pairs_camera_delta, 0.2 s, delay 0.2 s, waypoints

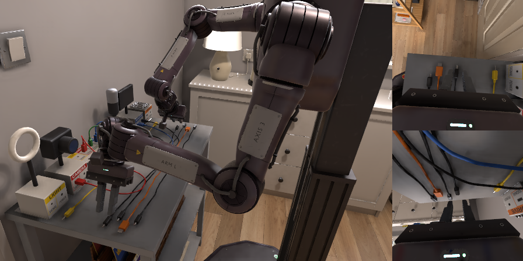R -84 -48 1233, 15 34 93, -96 -16 21, 23. L -238 205 720, -15 99 4, -97 -15 21, 23. Base. Camera 567, 5 -89 -45

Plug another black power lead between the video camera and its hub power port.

R: position x=+0 y=+3 z=+2 rotation rx=+0.7 ry=-0.5 rz=-0.9 | L: position x=-1 y=+2 z=+0 | base forward=+1 left=+0 turn_left=+0.0
